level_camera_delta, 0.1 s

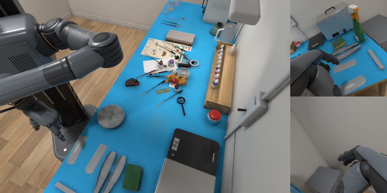R -548 430 46, 85 52 -9, -14 5 -99, 96, tips 17 -13 122, 29 106 123, 6 107 125, -18 107 121. L -369 595 260, -11 98 -14, -97 -7 25, 71, tips 17 13 122, 29 -105 124, 6 -43 75, -13 -40 67. Camera 774, 0 81 59, 100 0 0

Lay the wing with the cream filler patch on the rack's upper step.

R500499500t500500500i500500500m500500500r500500500 L524503499500495490500t500500500i500500500m500500500r500500501
